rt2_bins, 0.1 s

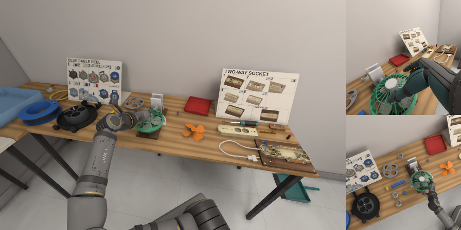R 533 5 178, 79 -22 -57, -27 -96 0, 48, tips 13 -2 105, 13 81 106, 5 36 62. Base. Camera 15 120 600, 68 -35 -64, -46 -89 0

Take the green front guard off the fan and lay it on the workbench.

0 129 127 127 128 128 128 94 128 129 128 128 128 128 128 128 128 128 128 128
